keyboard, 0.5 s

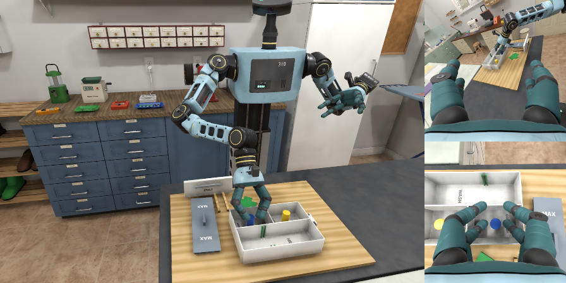R 113 492 525, 10 77 -63, -99 -1 -16, 26, tips 19 -21 131, 19 21 131, -19 22 131, -19 -22 131. L 454 286 833, -72 25 -65, -54 39 75, 112, tips 19 66 131, 19 -66 131, -19 -66 131, -19 66 131. Base. Camera 571, 0 45 89, 100 0 0

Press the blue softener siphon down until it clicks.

R> r7
